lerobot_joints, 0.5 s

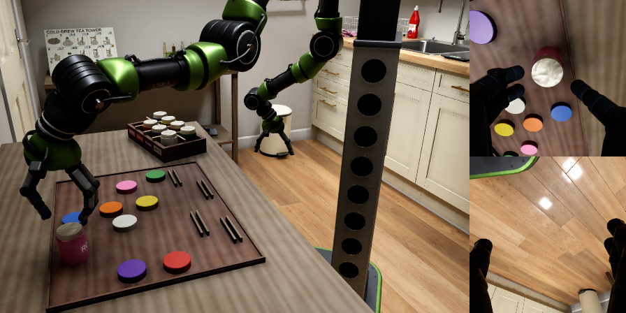R joints 3 -9 66 -9 -97 3, 246 -268 661, -2 -16 -99, 100 -1 -2, 126, tips 0 -75 146, 12 74 147, -12 74 147. L joints 69 33 60 31 -67 126, 351 785 932, -2 0 -100, 94 35 -2, 52, tips 0 35 145, 12 -34 146, -12 -34 146. Torso joints 735. Base. Camera -155 1281 1308, 32 -86 -39, -94 -35 0
{"right_j1.pos": 3.3, "right_j2.pos": -9.4, "right_j3.pos": 65.8, "right_j4.pos": -8.6, "right_j5.pos": -97.4, "right_j6.pos": 2.8, "right_grip.pos": 100, "right_thumb_x.pos": 0.0, "right_thumb_y.pos": -74.9, "right_thumb_z.pos": 145.6, "right_index_x.pos": 11.5, "right_index_y.pos": 73.7, "right_index_z.pos": 146.7, "right_middle_x.pos": -11.5, "right_middle_y.pos": 73.7, "right_middle_z.pos": 146.7, "left_j1.pos": 68.9, "left_j2.pos": 32.6, "left_j3.pos": 59.7, "left_j4.pos": 30.7, "left_j5.pos": -67.4, "left_j6.pos": 125.5, "left_grip.pos": 42, "left_thumb_x.pos": 0.0, "left_thumb_y.pos": 35.3, "left_thumb_z.pos": 145.0, "left_index_x.pos": 11.5, "left_index_y.pos": -34.4, "left_index_z.pos": 146.4, "left_middle_x.pos": -11.5, "left_middle_y.pos": -34.0, "left_middle_z.pos": 146.3, "t1.pos": 735.0, "forward.pos": 0.0, "left.pos": 0.0, "turn_left.pos": 0.0}

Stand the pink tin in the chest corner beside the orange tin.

{"right_j1.pos": 3.3, "right_j2.pos": -9.3, "right_j3.pos": 65.7, "right_j4.pos": -8.7, "right_j5.pos": -97.3, "right_j6.pos": 2.8, "right_grip.pos": 100, "right_thumb_x.pos": 0.0, "right_thumb_y.pos": -74.8, "right_thumb_z.pos": 145.6, "right_index_x.pos": 11.5, "right_index_y.pos": 73.6, "right_index_z.pos": 146.8, "right_middle_x.pos": -11.5, "right_middle_y.pos": 73.6, "right_middle_z.pos": 146.8, "left_j1.pos": 68.8, "left_j2.pos": 33.4, "left_j3.pos": 52.5, "left_j4.pos": 31.9, "left_j5.pos": -61.7, "left_j6.pos": 122.5, "left_grip.pos": 42, "left_thumb_x.pos": 0.0, "left_thumb_y.pos": 35.1, "left_thumb_z.pos": 145.0, "left_index_x.pos": 11.5, "left_index_y.pos": -34.9, "left_index_z.pos": 146.4, "left_middle_x.pos": -11.5, "left_middle_y.pos": -34.6, "left_middle_z.pos": 146.4, "t1.pos": 735.0, "forward.pos": 0.0, "left.pos": 0.0, "turn_left.pos": 0.0}
